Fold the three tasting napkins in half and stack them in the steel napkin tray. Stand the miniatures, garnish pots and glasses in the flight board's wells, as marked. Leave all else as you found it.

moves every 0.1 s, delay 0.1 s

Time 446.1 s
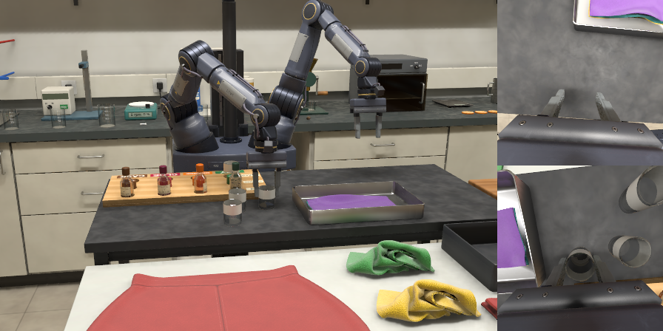C516 R514628612502599486401500487049e460533666 L601601680502599483401500487059e564501746

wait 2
R499491501
R499481501
R499472501
R498468502
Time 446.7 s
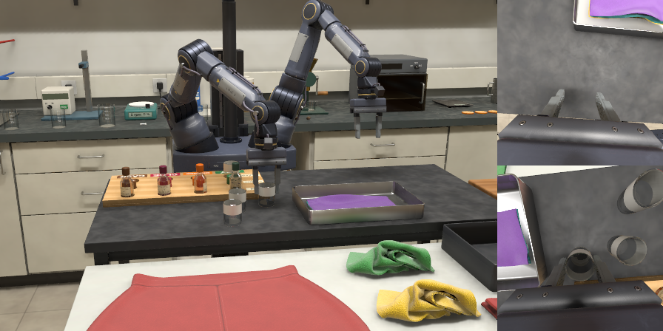C516 R514623612502599486401500487049e459530668 L601601680502599483401500487059e564501746

R498466502
R498466503
R493463507
R485462512
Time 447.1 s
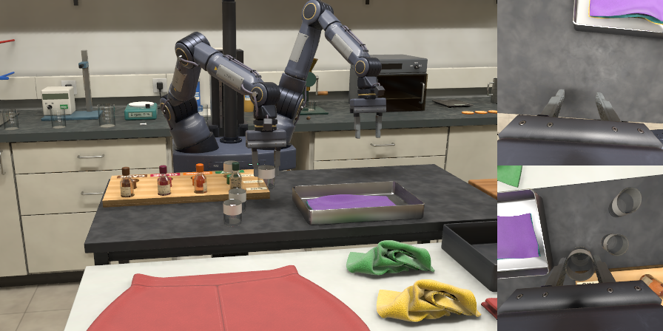C516 R513609613502599486401500487049e456524672 L601601680502599483401500487059e564501746

R477464517
R473470521
R471480523
R470492525
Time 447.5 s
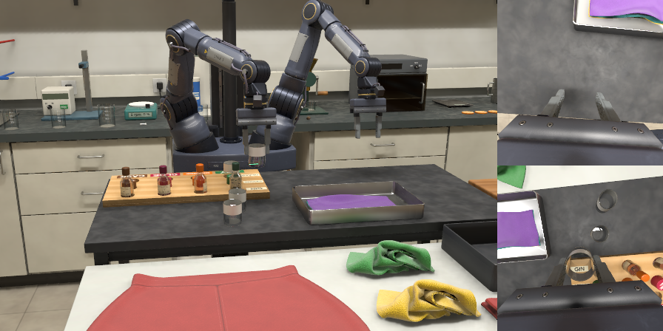C516 R505596619502599486401500487049e448516679 L601601680502599483401500487059e564501746

R467498528
R465499530e468485522
R462500533
R462500535
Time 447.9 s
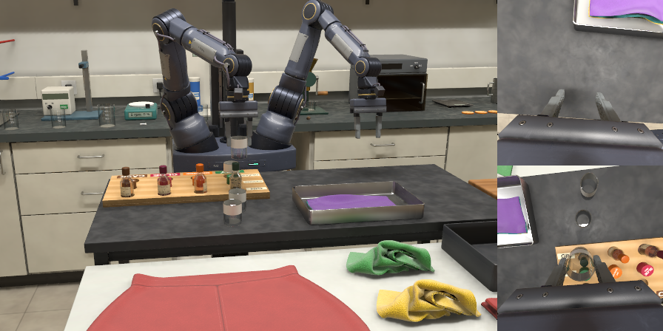C516 R490594633502599486401500487049e432507691 L601601680502599483401500487059e564501746

R462500536
R465501535
R469502533
R472503532
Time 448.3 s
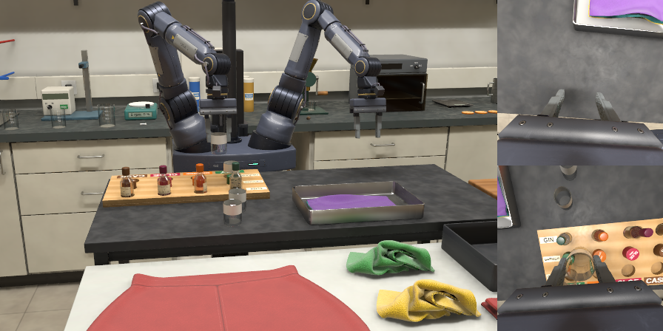C516 R474595647502599486401500487049e420502705 L601601680502599483401500487059e564501746

R474510532
R476518532
R478525531
R481528527
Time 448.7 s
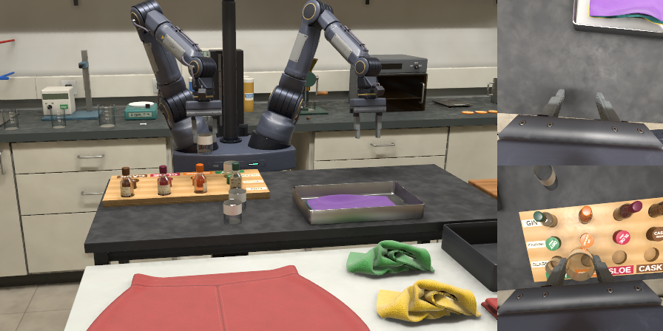C516 R464601661502599486401500487049e414501715 L601601680502599483401500487059e564501745

R487526519
R492523512
R496521506
R498519503
